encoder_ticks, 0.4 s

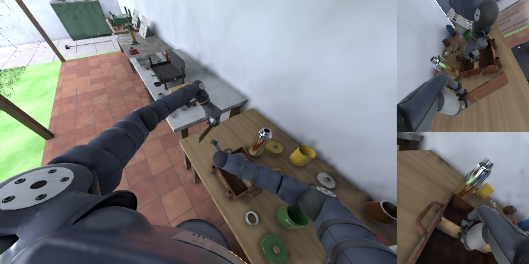R joints 52 7 -93 82 17 -103 122, 500 -24 53, 8 -8 -99, 73 -67 11, 1, tips 15 36 124, 24 52 126, 6 53 126, -10 42 56, -22 41 51. L joints 64 24 -58 47 96 -84 -86, 620 170 166, 0 0 -100, 17 99 0, 0, tips 15 -38 124, 24 -52 126, 7 -53 126, -10 -43 56, -22 -42 51. Torso joints 747. Base. Head 24 50. Camera 120 31 717, 59 26 -77, 40 -92 0
2639,2124,994,2979,2238,874,3432,1,15,36,124,24,52,126,6,53,126,-10,42,56,-22,41,51,2774,2320,1386,2581,3142,1094,1074,0,15,-38,124,24,-52,126,7,-53,126,-10,-43,56,-22,-42,51,747,0,0,2048,2317,2616

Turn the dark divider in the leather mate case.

2638,2124,993,2978,2239,875,3432,19,14,27,124,24,64,126,6,65,126,-10,41,58,-22,40,52,2774,2321,1386,2582,3142,1094,1075,0,19,-56,118,21,-41,122,5,-46,122,-10,-44,56,-22,-42,51,747,0,0,2048,2317,2616
